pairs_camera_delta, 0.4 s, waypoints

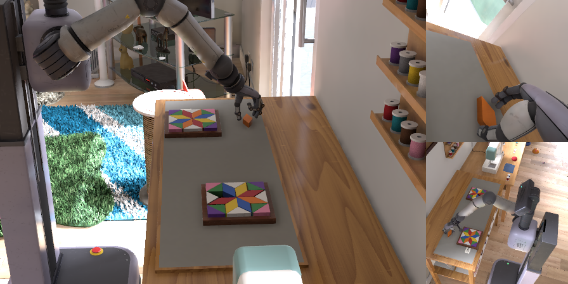R 105 -82 1995, 1 90 44, 90 -20 39, 42, tips 13 12 105, 20 66 106, 6 66 106, -8 34 55. Base. Camera 839, -1 -90 -44

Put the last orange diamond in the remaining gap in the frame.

position x=+0 y=+7 z=+3 rotation rx=+0.0 ry=+0.4 rz=+0.3 grip=+1 thumb thumb_x=+0 thumb_y=+0 thumb_z=+0 index index_x=+0 index_y=-1 index_z=+0 middle middle_x=+0 middle_y=+1 middle_z=+0 ring ring_x=+0 ring_y=+0 ring_z=+0 | base forward=+0 left=+0 turn_left=+0.0
